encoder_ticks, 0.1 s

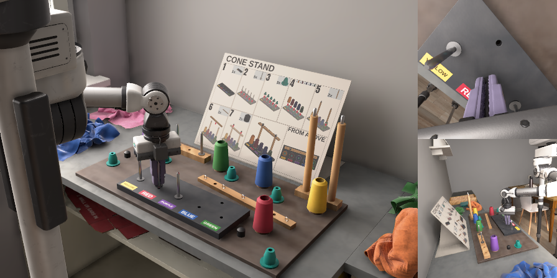R joints -82 79 102 124 106 86 77, 606 122 56, 0 0 -100, 86 -51 0, 7. Torso joints 687. Base. Camera -161 -653 687, 71 56 -43, 63 -78 1
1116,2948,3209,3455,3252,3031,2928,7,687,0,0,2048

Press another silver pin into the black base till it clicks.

1118,2937,3230,3443,3270,3017,2931,0,687,0,0,2048
